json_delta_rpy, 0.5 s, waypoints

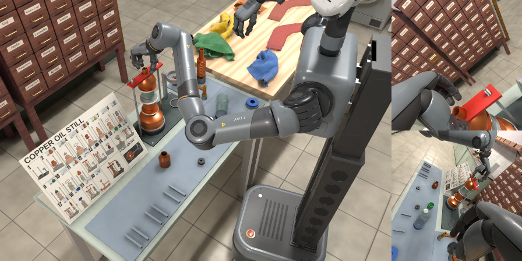R 365 -296 1119, 0 0 -100, 67 74 0, 9, tips 17 34 123, 25 60 124, 6 59 125, -13 40 67. L 667 28 1110, 6 4 -100, -96 29 -5, 38, tips 16 -19 123, 26 -74 125, 6 -75 125, -13 -40 66. Base. Camera 141 992 1956, 22 -63 -74, -95 -32 0

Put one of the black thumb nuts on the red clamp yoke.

{"right": {"position": {"x": -0.3, "y": -0.1, "z": 0.1}, "thumb": {"thumb_x": 0.0, "thumb_y": -0.7, "thumb_z": 0.0}, "index": {"index_x": -0.1, "index_y": 0.8, "index_z": 0.5}, "middle": {"middle_x": 0.0, "middle_y": -0.1, "middle_z": 0.0}, "ring": {"ring_x": -0.2, "ring_y": -0.1, "ring_z": -0.6}}, "left": {"position": {"x": -61.8, "y": 25.3, "z": 19.2}, "rotation": {"roll": -0.4, "pitch": 0.5, "yaw": -0.1}, "grip": 0.57, "thumb": {"thumb_x": 0.0, "thumb_y": 8.9, "thumb_z": 0.6}, "index": {"index_x": 1.0, "index_y": -7.9, "index_z": 0.0}, "middle": {"middle_x": 0.0, "middle_y": -7.9, "middle_z": 0.0}, "ring": {"ring_x": -0.1, "ring_y": 0.0, "ring_z": 0.1}}}
